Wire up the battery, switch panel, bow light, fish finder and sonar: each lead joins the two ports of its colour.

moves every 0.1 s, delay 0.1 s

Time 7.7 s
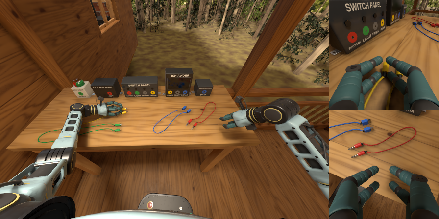C548 R576612332480586546592500540020t519482631i519518631m481518631r481482631e614591240 L425635375579539547551500414004t519510631i519490631m481487632r481514632e408599279

Lt500495500i500505500
Lt500495500i500505500m500506500
Lt500495500i500506500m500506500
Lt500494499i500507499m500506499
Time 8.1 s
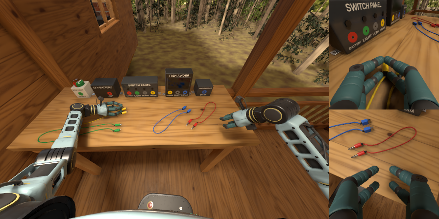C548 R576612332480586546592500540020t519482631i519518631m481518631r481482631e614591240 L425635375579539547551500414000t519506632i519493632m481490632r481514632e408599279

Lt500494499m500507499
Lm500508499
hold
Lt500489495i500517492m500513493r500487495
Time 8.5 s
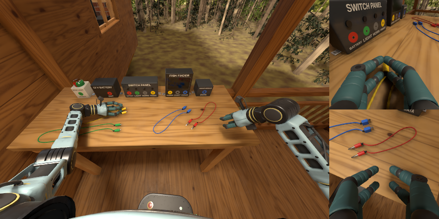C548 R576612331480586546592500540020t519482631i519518631m481518631r481482631e614591240 L424634376579539547551500414000t519505633i519493634m481493633r481515632e408599279

L502503498t500480488i500531481m500527483r500473486
L504496498499500501500t500471480i500542467m500538469r500461474
L507488499499499501500t500470478i500544462m500540466r500459470
L514480501497494504500
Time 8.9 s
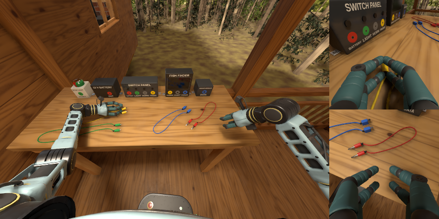C548 R576612331480587546592500540020t519482631i519518631m481518631r481482631e614591239 L425634375579539547551500414000t519503632i519493633m481495631r481512631e408599279

R500499498 L521475502496489506500m500539467
L528476502494485508500i500545462
L534478503494483509500
L538482505493481508500
